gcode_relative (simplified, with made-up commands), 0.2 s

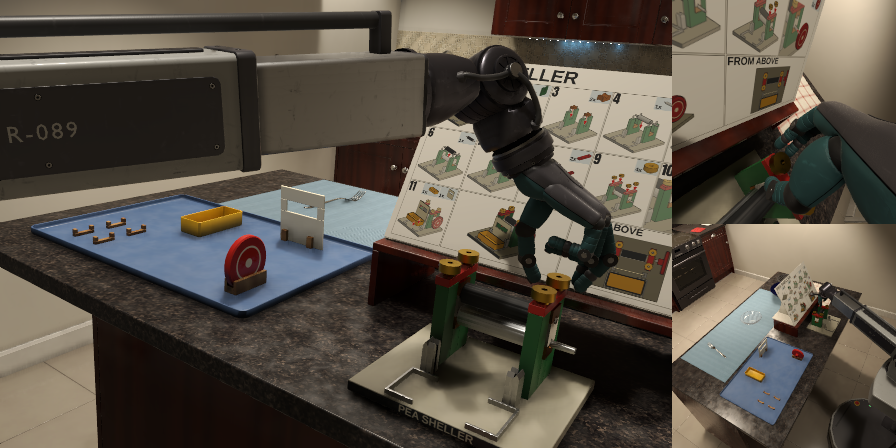R 728 -246 143, -2 0 -100, 58 -81 -1, 35, tips 14 23 122, 24 72 123, 6 72 122, -9 31 78, -18 31 69. Base. Camera 88 -541 381, 67 69 -29, 73 -68 7

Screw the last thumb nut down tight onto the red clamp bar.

G91 G1 X0.1 Y-0.3 Z0.9 A0.3 B-0.1 C19.8 S34.5
M100 (little) -0.2 0.8 1.2
